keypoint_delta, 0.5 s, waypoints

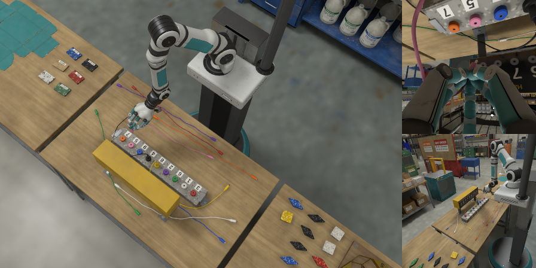R -242 1753 857, -57 71 -41, -17 -59 -79, 7, tips 0 -12 145, 9 -3 144, 6 9 144, -5 11 145, -10 -5 145. Base. Camera 1965, 5 90 42, 100 -6 0

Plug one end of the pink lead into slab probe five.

R480508489505486468530504477t500505498i494502497m496494496r504492495l508505495 B500500500
